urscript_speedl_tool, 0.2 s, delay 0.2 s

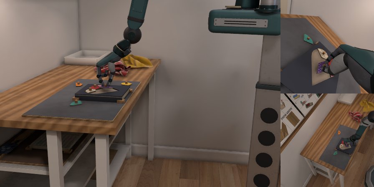R -147 339 1400, -1 100 -2, -99 0 11, 1, tips 15 35 124, 16 58 125, 7 44 69. Camera 1207, 0 26 96, 100 -1 0

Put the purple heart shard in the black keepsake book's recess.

speedl(in_tool([-0.015, -0.005, 0.023, 0.00, 0.00, 0.02]), a=5)
rq_move(255)
set_thumb([0.000, 0.000, 0.000])
set_index([0.000, 0.000, 0.000])
set_middle([0.000, 0.000, 0.000])
